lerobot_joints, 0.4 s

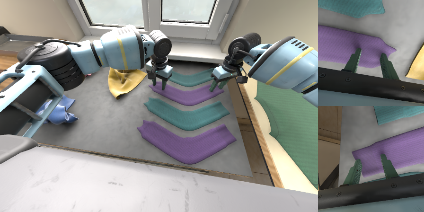R joints 118 32 -84 73 -97 90 -168, 636 -224 184, 0 0 -100, -48 88 0, 45. L joints 122 14 -91 71 86 -86 32, 613 68 181, 0 0 -100, 41 91 1, 45. Torso joints 256. Base. Head 9 57. Camera 227 10 589, 53 8 -84, 15 -99 0
{"right_j1.pos": 117.7, "right_j2.pos": 31.8, "right_j3.pos": -83.7, "right_j4.pos": 73.1, "right_j5.pos": -97.5, "right_j6.pos": 89.7, "right_j7.pos": -167.5, "right_grip.pos": 41, "left_j1.pos": 121.6, "left_j2.pos": 14.4, "left_j3.pos": -91.4, "left_j4.pos": 70.7, "left_j5.pos": 86.3, "left_j6.pos": -86.2, "left_j7.pos": 32.2, "left_grip.pos": 41, "t1.pos": 255.8, "forward.pos": 0.0, "left.pos": 0.0, "turn_left.pos": 0.0, "pan.pos": 8.5, "tilt.pos": 57.3}

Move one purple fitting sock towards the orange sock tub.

{"right_j1.pos": 117.1, "right_j2.pos": 31.6, "right_j3.pos": -83.9, "right_j4.pos": 72.6, "right_j5.pos": -97.8, "right_j6.pos": 89.1, "right_j7.pos": -167.8, "right_grip.pos": 41, "left_j1.pos": 121.3, "left_j2.pos": 14.2, "left_j3.pos": -91.6, "left_j4.pos": 70.3, "left_j5.pos": 86.1, "left_j6.pos": -86.0, "left_j7.pos": 32.0, "left_grip.pos": 41, "t1.pos": 255.6, "forward.pos": -0.1, "left.pos": 0.0, "turn_left.pos": 0.0, "pan.pos": 8.6, "tilt.pos": 57.3}
